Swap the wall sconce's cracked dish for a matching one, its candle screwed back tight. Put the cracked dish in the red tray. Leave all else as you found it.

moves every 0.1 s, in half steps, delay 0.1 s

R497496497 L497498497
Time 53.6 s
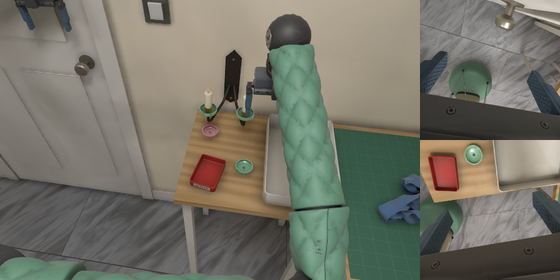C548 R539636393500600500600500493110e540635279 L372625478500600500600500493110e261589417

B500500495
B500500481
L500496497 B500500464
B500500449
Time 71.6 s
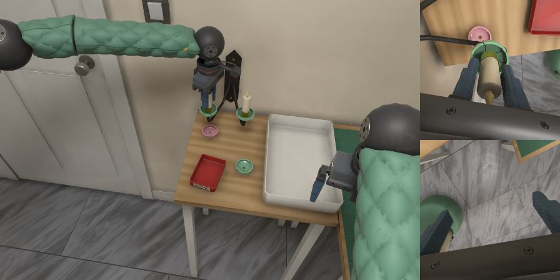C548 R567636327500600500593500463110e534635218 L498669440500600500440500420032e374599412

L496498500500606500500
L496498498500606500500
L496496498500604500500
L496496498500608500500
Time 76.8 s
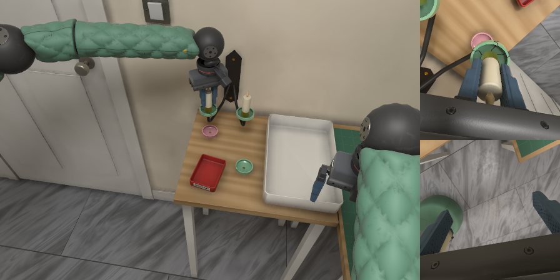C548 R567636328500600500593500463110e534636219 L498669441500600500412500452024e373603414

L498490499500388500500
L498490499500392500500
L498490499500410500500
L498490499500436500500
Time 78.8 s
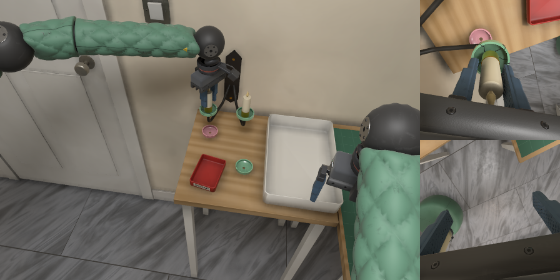C548 R567636328500600500593500463110e534635219 L498669441500600500425500434032e374601413

L496496498501614498500
L496496498501614498500
L496498498500612500500
L496498498500614500500
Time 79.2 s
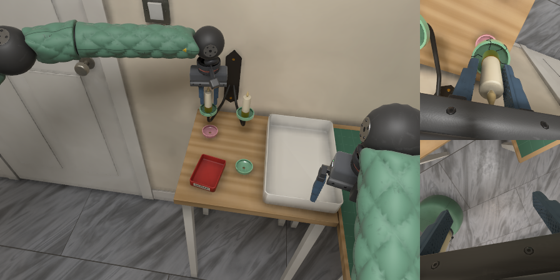C548 R567636328500600500593500463110e534635219 L498668441500600500401500512032e373605415

L498496499500614500500
L496498498500614500500
L497498497500614500500
L496496498501614498500
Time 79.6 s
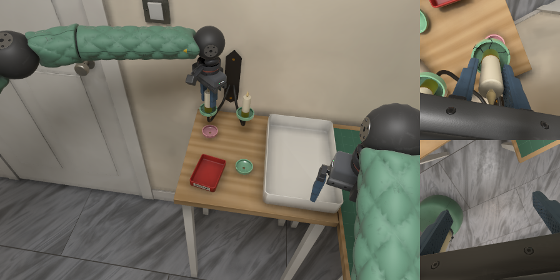C548 R567636328500600500593500463110e534635219 L498669441500600500435500576032e373608415

L496496498501614498500e522520489
L496498498500614500500
L496498498500612500500
L496498498500616500500
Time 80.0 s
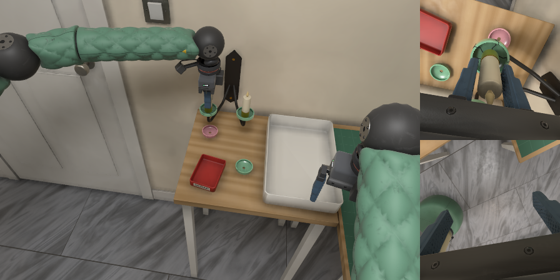C548 R567636328500600500593500463110e534635219 L498669441500600500522500598032e372610416

L496496498500616500500
L496496498500616500500
L496496498500612500500
L497496497500612500500
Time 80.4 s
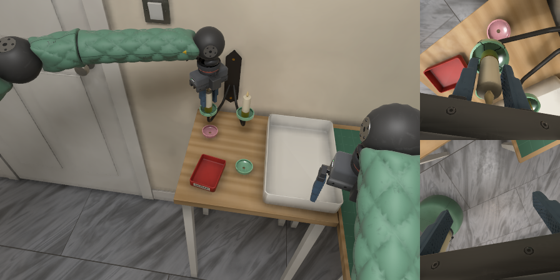C548 R567636328500600500593500463110e534635219 L498669441500600500588500547032e372613417

L496498498500612500500
L496498498500612500500
L496498498500614500500
L496496498500614500500
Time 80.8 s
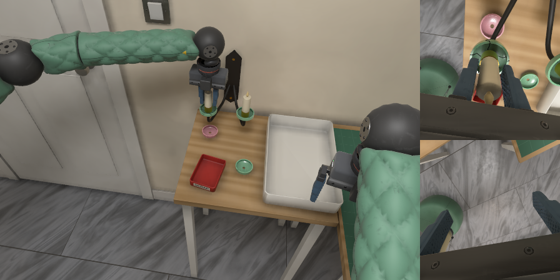C548 R567636328500600500593500463110e534635219 L498669441500600500597500478032e372615417

L496498498500606500500
L498496499500584500500
L498496499500546500487
L496496498500496500500
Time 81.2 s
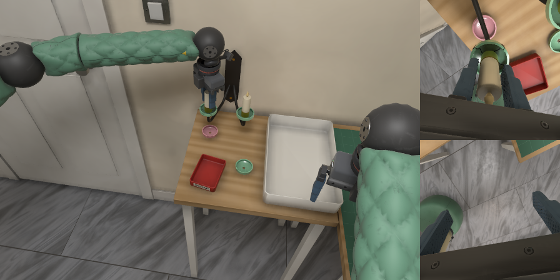C548 R567636328500600500593500463110e534635218 L498669441500600500548500412032e372617418

L496498498500450500500
L496496498500414500500
L497496497501396498500e524498484
L496494498501386498500
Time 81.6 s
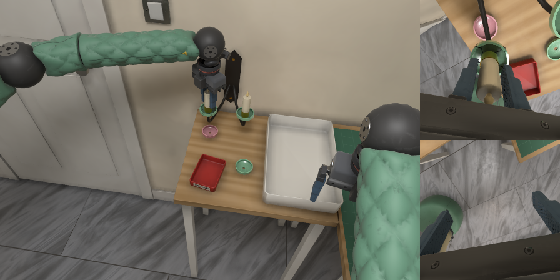C548 R567636328500600500593500463110e534635218 L498669441500600500563500422032e373616417

L497494497500388500500
L497494497500388500500
L499492497500386500493
L499492497500384500504
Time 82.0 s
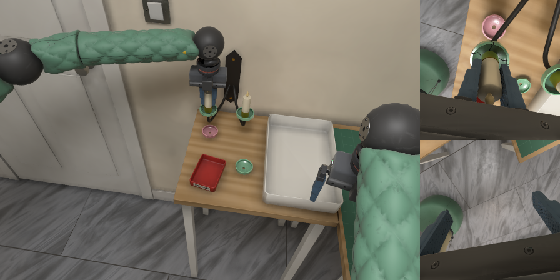C548 R567636328500600500593500463110e534635219 L498669441500600500600500503024e372614417

L499492497500386500500
L500490496500388500500
L500490496500386500500
L501490498500386500500
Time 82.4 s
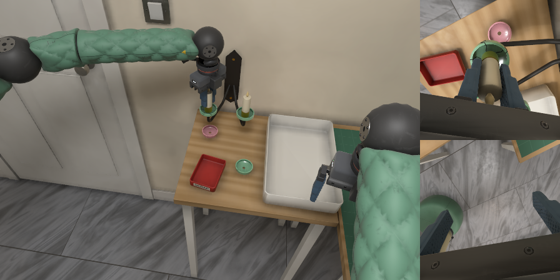C548 R567636328500600500593500463110e534636219 L498669441500600500564500576024e372612417

L501490498500388500500
L501490498500384500500e529494477
L501490498500388500500
L501490498500386500500
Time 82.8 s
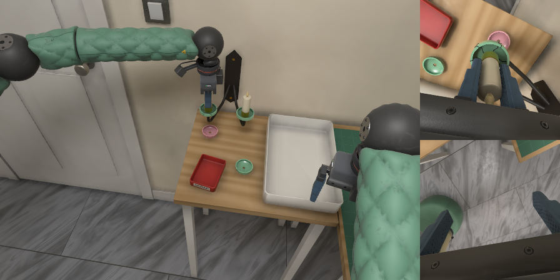C548 R567636328500600500593500463110e534636218 L498669441500600500486500599024e372609416

L501488498500386500500
L501488498500386500500
L500488500500386500500
L500488500500386500500
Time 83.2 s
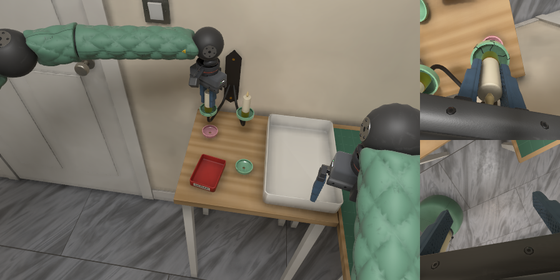C548 R567636328500600500593500463110e534635219 L498669441500600500417500556024e372606415

L500488500500388500500
L500488500500386500500
L500488500500388500500
L498488499500388500500
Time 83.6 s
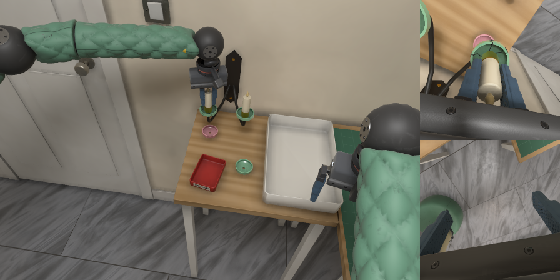C548 R567636328500600500593500463110e534635218 L498669441500600500401500486024e373603414

L498488499500386500500
L498488499500386500500
L498488499500396500500e528498475
L498488499500416500500e530500475
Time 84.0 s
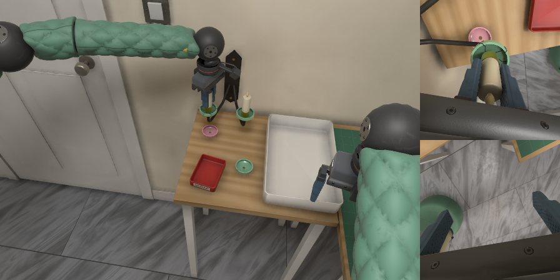C548 R567636328500600500593500463110e534635219 L498669441500600500452500412024e374600413

L496490498500444500500
L496490498500474500500
hold
hold
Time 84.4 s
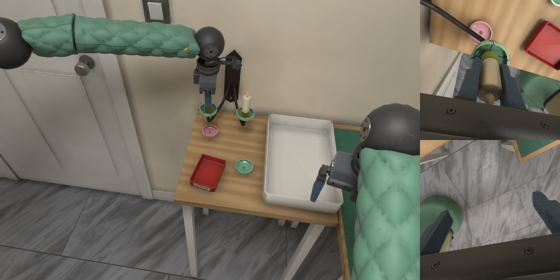C548 R567636328500600500593500463110e534635218 L498669441500600500494500400024e374597411

L494496498500500500500
hold
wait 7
L496492498500522500510
L496490498500546500508
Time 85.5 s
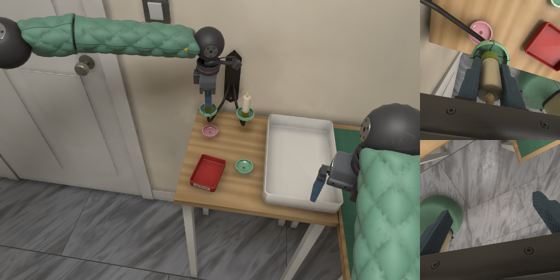C548 R567636328500600500593500463110e534635218 L498669441500600500495500400024e374597411

L496490498500574500500
L496498498500592500500
L498500499500602500500
L497500501500604500500
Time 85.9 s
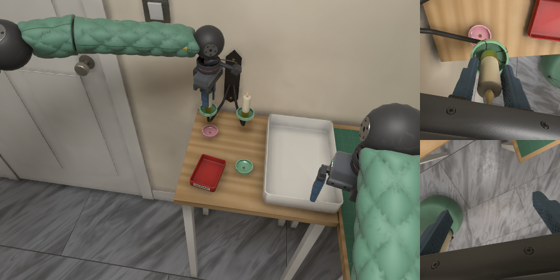C548 R567636328500600500593500463110e534635219 L498668441500600500449500414032e374599412

L496498498500602500500
L494498498500602500500
L496496498500604500500
L496498498500602500500
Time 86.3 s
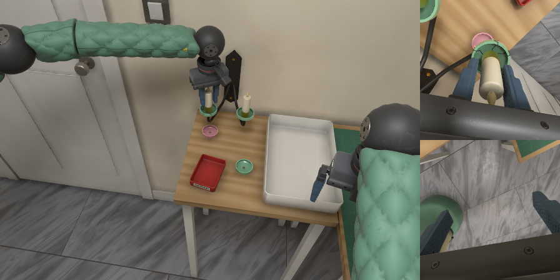C548 R567636328500600500593500463110e534635219 L498668441500600500403500474032e373603414

L496498498501600498500
L496498498501604498500
L496496498500604500500
L497498497500602500500
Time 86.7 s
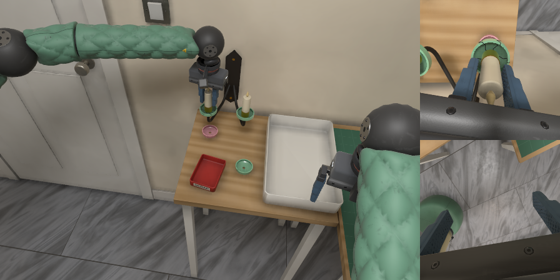C548 R567636328500600500593500463110e534635218 L498669441500600500408500538032e372606415

L497498497500602500500
L496498498500600500500
L498498499500582500500
L496496498500556500487
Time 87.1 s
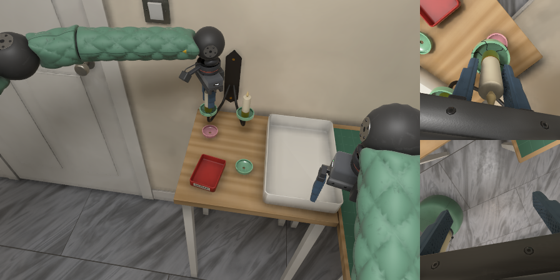C548 R567636328500600500593500463110e534635218 L498669441500600500468500595032e373609416

L496496498500514500500
L496496498501470498500e521504485
L496498498501430498500
L496498498500408500500
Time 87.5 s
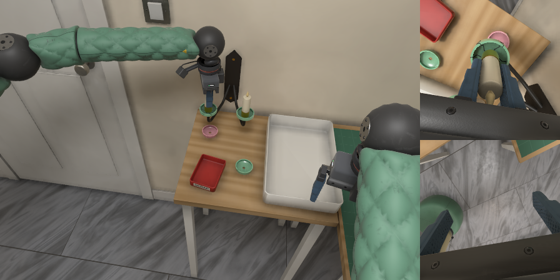C548 R567636328500600500593500463110e534635219 L498669441500600500486500599024e372609416

L496496498500400500493
L497496497500396500504
L497496497500394500500
L497494497500398500500
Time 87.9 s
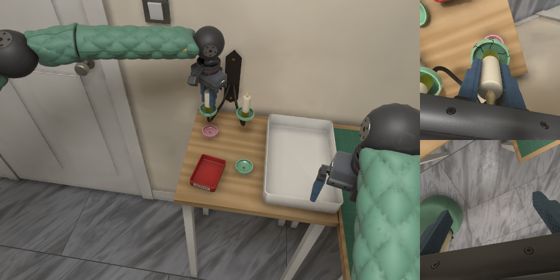C548 R567636328500600500593500463110e534635219 L498669441500600500421500562024e373607415

L497494497500398500500
L497494497500398500500
L499492497500398500500
L499492497500396500500
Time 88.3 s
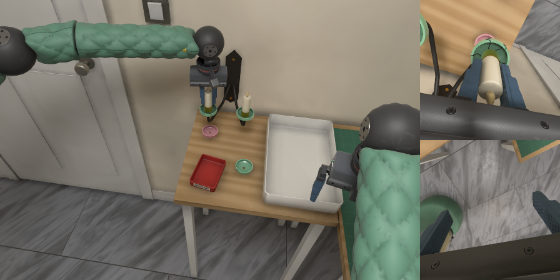C548 R567636328500600500593500463110e534635219 L498669441500600500400500491024e373604414

L499492497500398500500e529498477
L499492497500396500500
L499492497500396500500
L499492497500400500500
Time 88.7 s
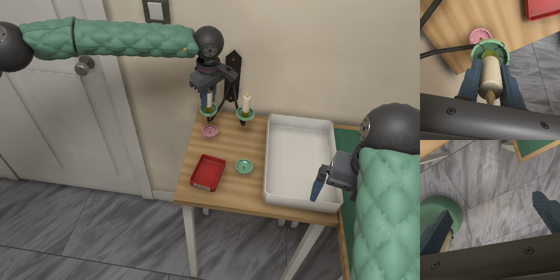C548 R567636328500600500593500463110e534635218 L498669441500600500427500432024e373600413

L501492498500418500500
L499492497500438500500
L499492497501466498500
hold
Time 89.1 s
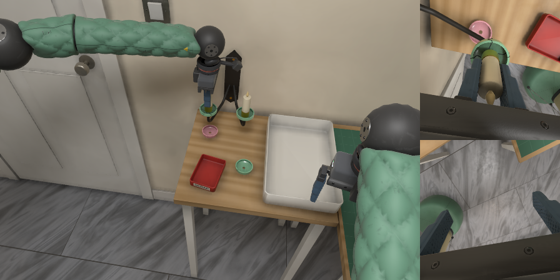C548 R567636328500600500593500463110e534635218 L498668441499600500489500401024e374598411

hold
L498496499499500497500
R496496500500500500474 L499494497
R491498507500498500500 L499488497
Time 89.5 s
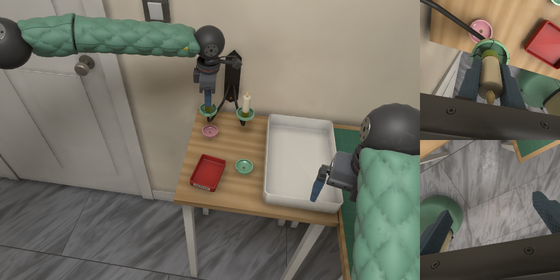C548 R567636328500600500593500463110e534635218 L498668441499600500494500400024e374597411

R484502517500494500500 L498478499
R472506536500488500500 L494464500
R461510558500484500500 L487456501
R450514575500478500500 L471462503500502500500
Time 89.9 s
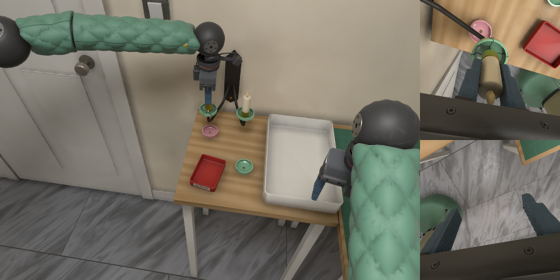C548 R564638332500600500594500467084e534633220 L498665441500600500494500400024e374595411

R444516585500474500500 L455472505500504500500
R441518591501474498500 L433486509500506500500
R441518591503474499500e510444565 L417494512500508500500
R442518589502474501500e509446573 L407498512500508500500
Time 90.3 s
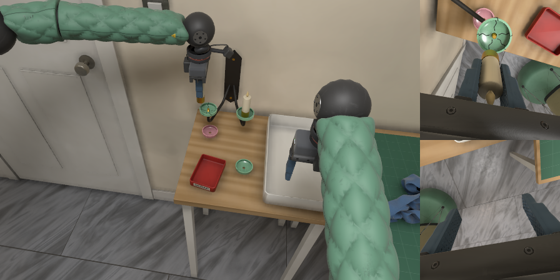C548 R554642350500600499599500484084e536621230 L489659442500600500491500400024e364589415

R442520589502474501500e507442578 L403498510500508500500
R441518591502474501500e505442584 L407500512500508500500
R441518586502474501500e503452588 L416500511499508502500
R442520589500474500500 L430498508499508502500
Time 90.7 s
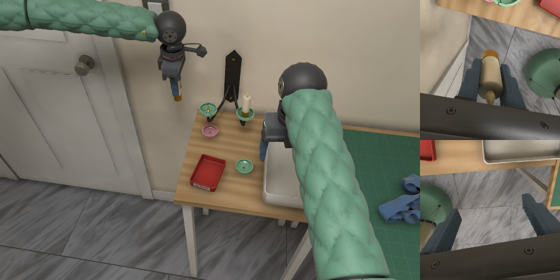C548 R543646366500600500600500501084e538610243 L473660445501600500486501401024e345584424

R444520589500474500500 L446498506
R444520589502474501500 L464498503500502500500
R442518589502474501500e485446600 L478496502500502500500
R443518587503474499500e481448605
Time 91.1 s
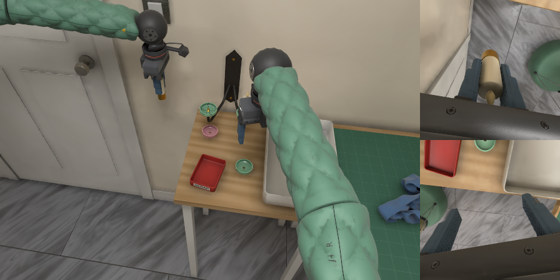C548 R531651386500600499598500520084e537599262 L459660447500600500482500402024e334582427

R443516587501476498500e478456608
R440518588500474500500e471452613 L497496497
R442518589502474501500e466458614
R441518591502474501500e468478615 L496496498
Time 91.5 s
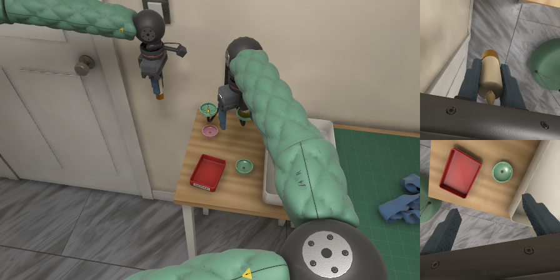C548 R518657408500600499591500541084e532588282 L457660447500600500481500402024e333582427

R442520589500474500500
R445518588501474498500
R444520585503476499500
R452526569502480501500
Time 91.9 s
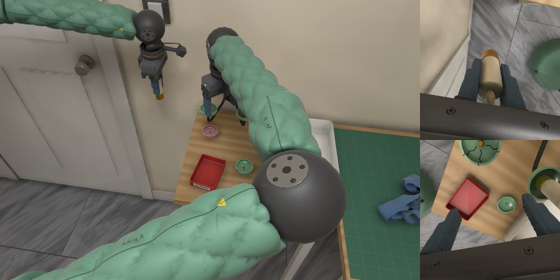C548 R506661427500600499582500558084e525583304 L457660447500600500481500402024e333582427

R462534556502482501500
R477542536
R486548518500494500500
R493542506
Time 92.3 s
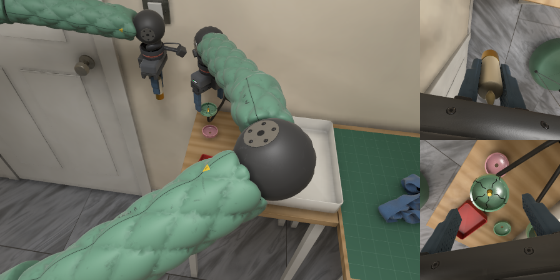C548 R499669440500600500574500567084e520585317 L457660447500600500481500402024e333581427

R496532500e501532524
R496520498
R496514498
R496504498
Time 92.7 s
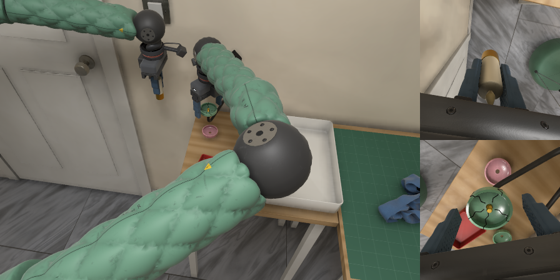C548 R498677441500600499573500568084e521589320 L457660447500600500481500402024e333581427

hold
hold
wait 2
R496494498
R497492497
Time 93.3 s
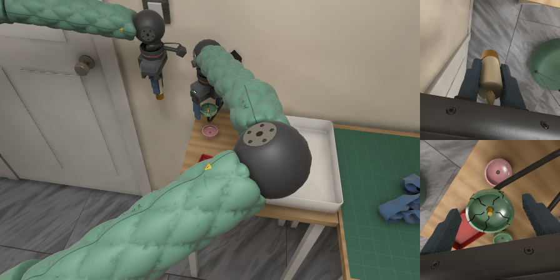C548 R498678441500600500573500568084e521590320 L457660447500600500481500402024e333581427

hold
hold
R496496498
hold
R496496498501500498470
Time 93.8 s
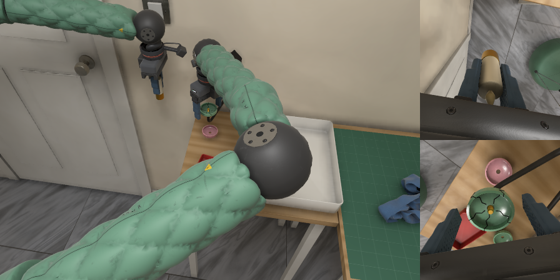C548 R498678441500600500573500568084e521589320 L457660447500600500481500402024e333581427

hold
hold
hold
R498494499
R498486499500500500495
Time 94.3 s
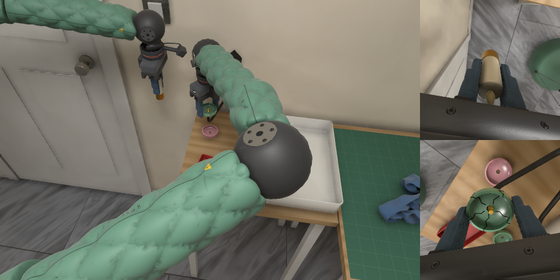C548 R498678441501600500573500568058e521589320 L457660447500600500481500402024e333581427

R496476498
R497464497
R497460492
R498466484
